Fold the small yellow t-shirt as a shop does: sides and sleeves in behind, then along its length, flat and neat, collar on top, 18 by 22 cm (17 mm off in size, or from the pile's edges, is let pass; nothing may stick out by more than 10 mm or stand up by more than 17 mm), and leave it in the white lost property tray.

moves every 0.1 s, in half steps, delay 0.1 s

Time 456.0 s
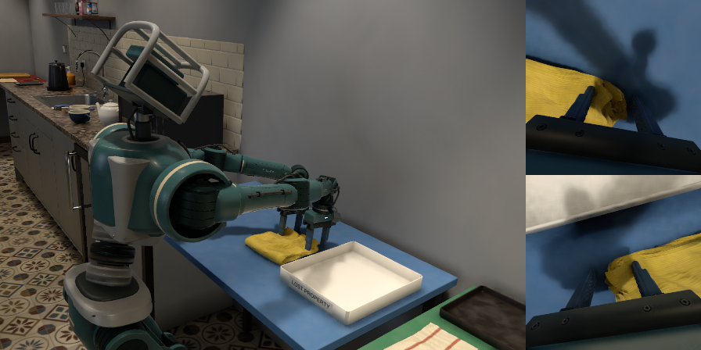C518 R551678594492599493420489441058e524607532 L531677620492600494579510561060e462611613

R500504500 L500504500
hold
R500506500 L500506500
hold
hold
R500506500
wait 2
R500506500500500500493 L500506500501500501490
R496506499 L497506497500498503500
R493506496499500501484 L494504497499498504484
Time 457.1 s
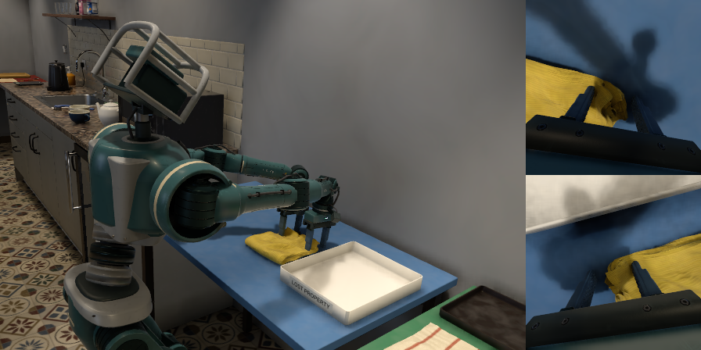C518 R551679594492599493420489441058e524607532 L531677620492599494579510561058e462611613

R494506494499500501500 L494506497
R494506494497500503490 L496506496497500503490
R493506496496500504500 L492506494496500504500
R493506496497500506490 L492506494496500504490
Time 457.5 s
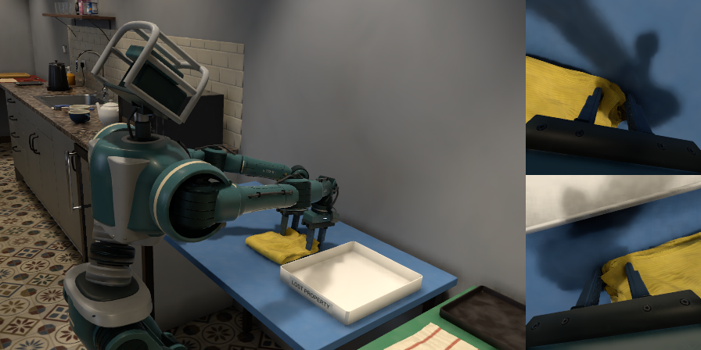C518 R550678593490599492421487441033e525607531 L530677619489599492578513561034e462611612

R492506494497500506500 L492504494497500506500
R493506493496500504492 L493504496497500506491
R493504493 L493504496
R493504493499500501491 L490506496499500501492
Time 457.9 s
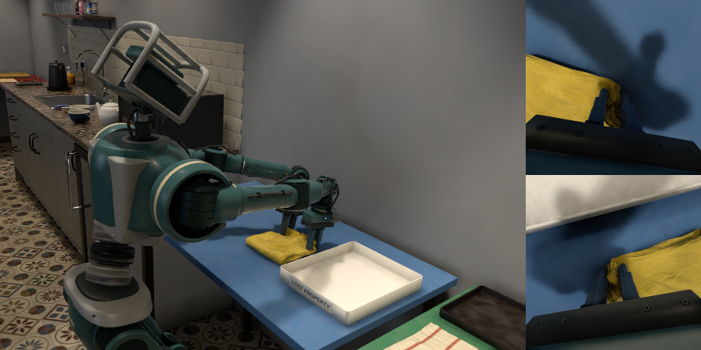C518 R548678592486598489421483441017e524608532 L528677617486598489578518560017e463611612

R493504493 L492504494
R493506493500500500495 L492504494500500500495
R494506494500500500495 L493506496501500501495
R497506494 L494506500
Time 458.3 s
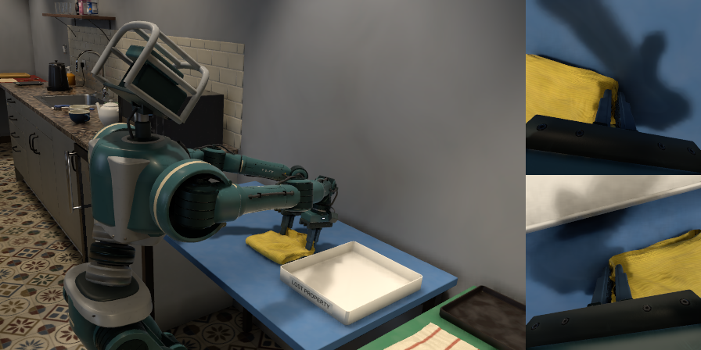C518 R546678591486598489421482441007e526607529 L527676616486598489578518560008e461611614

hold
L497504500
hold
hold
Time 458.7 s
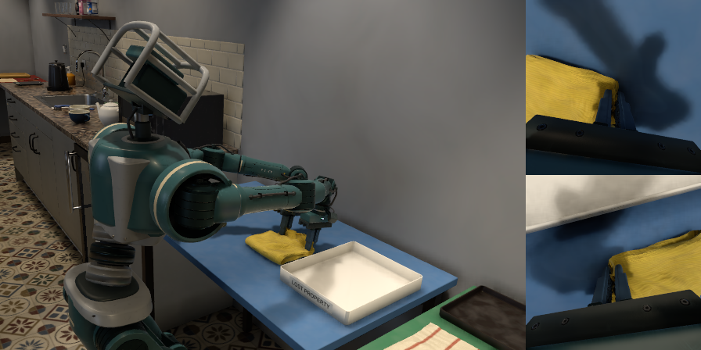C518 R546678590485598490421482441007e527607528 L526676616485598489578518560008e460611615

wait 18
R499502499 L499502501
R499498499 L499496501
R500490497 L499488501
R500482497 L497482500
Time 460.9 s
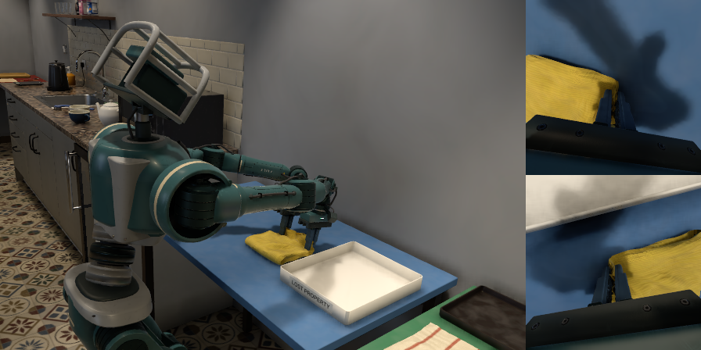C518 R546678590485598489421482441007e527606528 L526676616485598489578519560008e460611615

R499474499500500497500 L499476499500498497500
R497470497501500496500 L499472499501498496500
R496470496504500493500 L497470497504500493500
R496472496504500493500 L494472497506500494500
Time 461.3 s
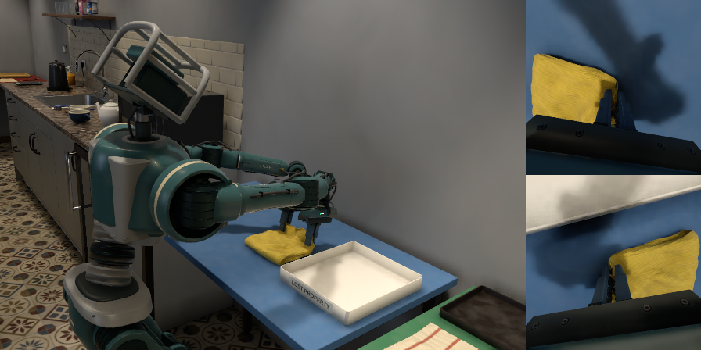C518 R545673590487599490421483441007e530603526 L526671616487599489578517561007e458609619

R496476496504500493500 L494476497504500493500
R494480497506500494500 L496480496504500493500
R494484497504500496500 L496484496
R496488496 L496490496503500497500
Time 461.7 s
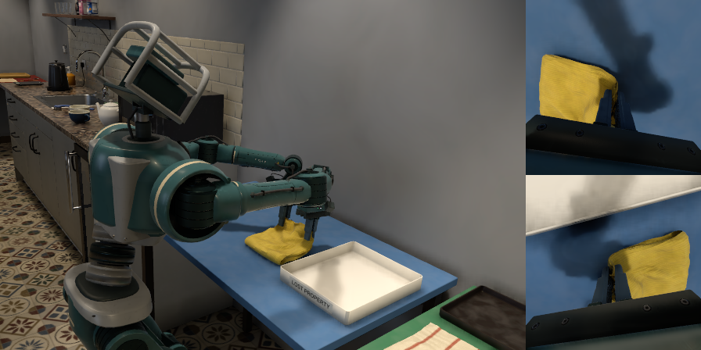C518 R544668589492599493420490440007e534599520 L525666615492599493578511561007e454606624

hold
L500498500
hold
R500502500501500499500
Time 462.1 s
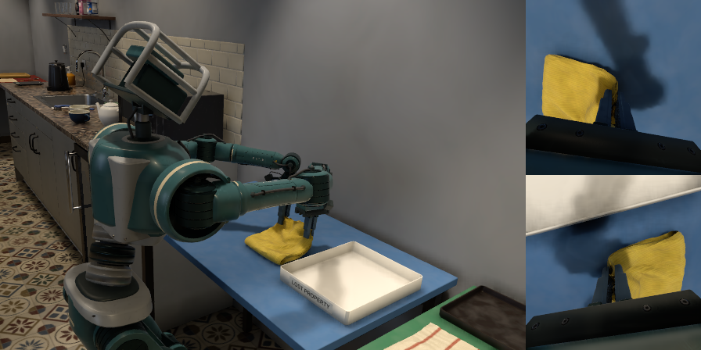C518 R544666589493600494420491440007e534598519 L524665614493600495579509561007e453605625

hold
hold
hold
hold
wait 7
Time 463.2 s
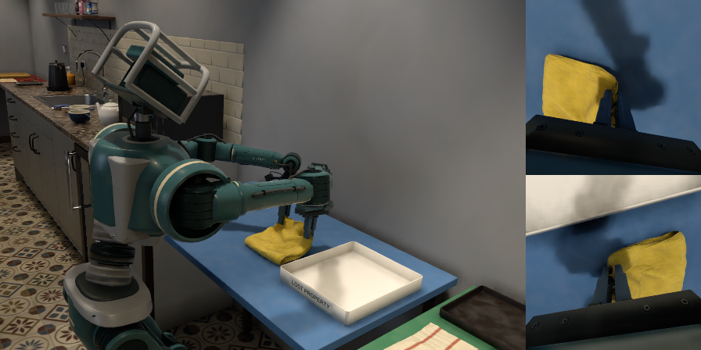C518 R544666589493600495420491440007e535598519 L524665614493600494579509561007e453605625

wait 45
R499496499 L499496499
R497492497 L496492499501500499500
R496486496500500497500 L494488497
R494484497 L494484497503500497500
R493480496503500497500e506478486 L493480496
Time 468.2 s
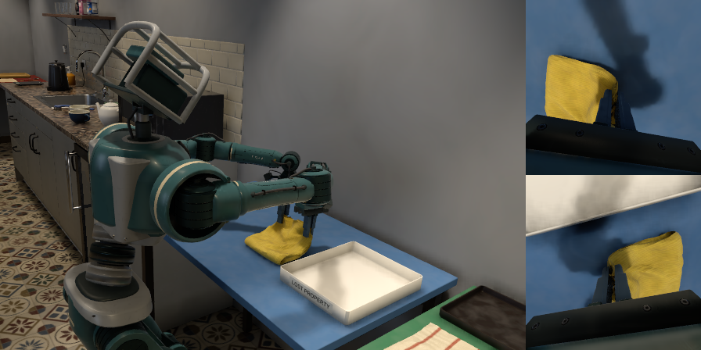C518 R543664588495600495420492440007e535597518 L524663614494600495579508561007e452605626

R492474491503500497500 L492476494501498496500
R490468490504500496500 L490470493501498496500
R487464490503500494500 L489462491504500496500
R487460490503500494500 L487458490504500496500
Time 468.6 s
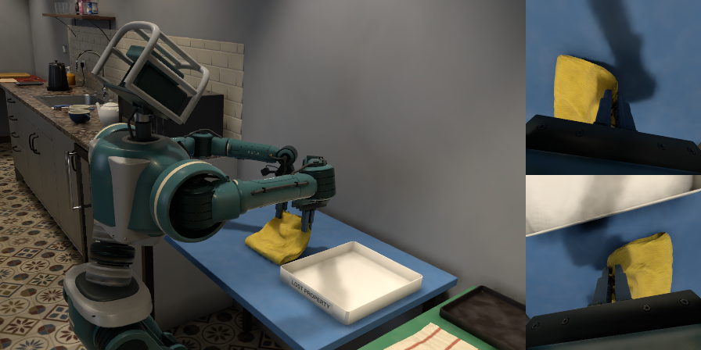C518 R541659587497600497420496440007e537593515 L522657613497600497578505562007e450602629

R486456489504500496500 L487458490504500496500
R486456489504500496500 L485458490504500496500
R486456489 L486456489503500494500
R486454489501500496500 L486452489503500494500
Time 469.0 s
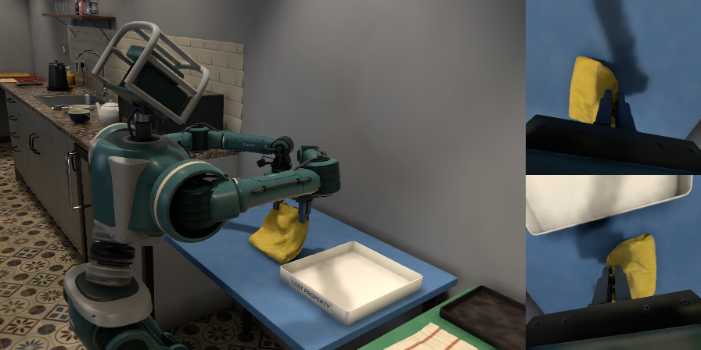C518 R539650584501600500420500440007e538587510 L519648610500600500579500562007e447598631

R485452490503500494500e500464483 L487450490503500497500
R487448490504500493500 L489448491504500496500
R490446493506500494500 L492448494504500493500
R493448496506500494500 L493448496504500493500
